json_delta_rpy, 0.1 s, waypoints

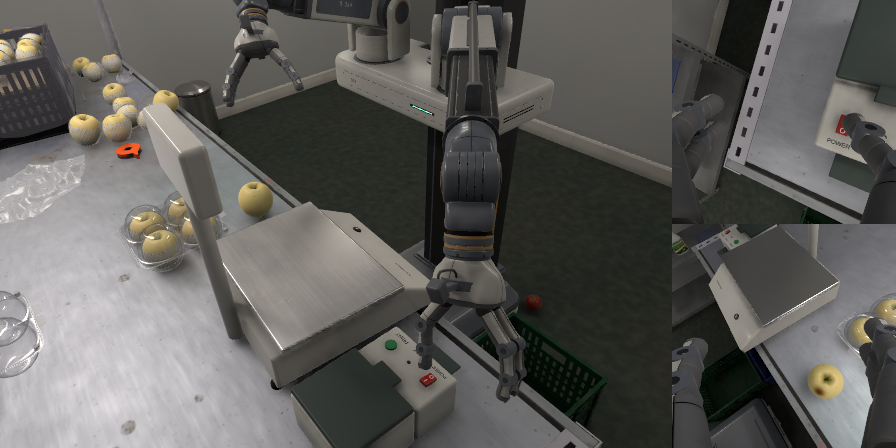R 546 63 302, 36 68 -64, 84 -53 -9, 126, tips 0 -75 146, 12 74 147, -12 74 147. L 642 720 143, 36 38 -85, 24 -92 -30, 100, tips 0 59 146, 12 -58 147, -12 -58 147. Camera 962 968 681, -42 -68 -60, -81 58 -8

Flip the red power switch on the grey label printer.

{"right": {"position": {"x": -1.0, "y": 0.0, "z": 0.3}}, "left": {"position": {"x": 1.2, "y": 4.1, "z": -24.3}, "rotation": {"roll": 0.2, "pitch": -0.3, "yaw": 1.1}, "thumb": {"thumb_x": 0.0, "thumb_y": 0.4, "thumb_z": 0.3}, "index": {"index_x": 0.0, "index_y": -0.4, "index_z": 0.0}, "middle": {"middle_x": 0.0, "middle_y": -0.4, "middle_z": 0.0}}}
